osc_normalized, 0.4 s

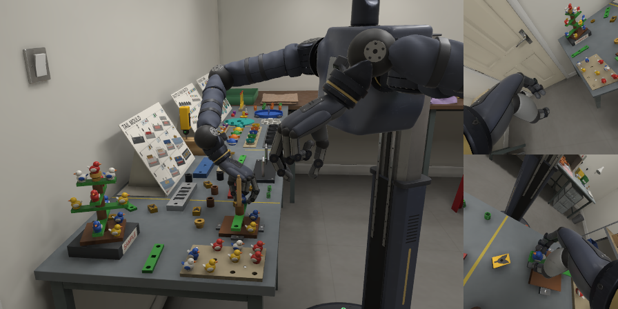R 365 -114 865, 0 0 -100, -82 57 0, 27, tips 15 25 124, 23 67 125, 7 67 125, -10 42 58, -22 41 52. L 420 370 1131, 0 0 -100, -96 29 0, 28, tips 14 -25 125, 23 -68 125, 6 -68 125, -10 -40 66, -21 -39 60. Base. Camera 717 947 1374, -28 -91 -31, -95 30 -3

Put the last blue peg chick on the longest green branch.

[0.001, 0.001, 0.199, -0.001, 0.002, -0.070, 0.44, 0.000, 0.000, 0.000, 0.000, 0.000, 0.000, 0.000, 0.000, 0.000, 0.001, -0.006, 0.024, -0.004, 0.000, 0.024, 0.000, 0.000, 0.000, 0.000, 0.000, 0.000, 0.42, 0.000, 0.000, 0.000, 0.000, 0.000, 0.000, 0.000, 0.000, 0.000, 0.000, 0.000, 0.000, 0.000, 0.000, 0.000, 0.000, 0.000, 0.000]
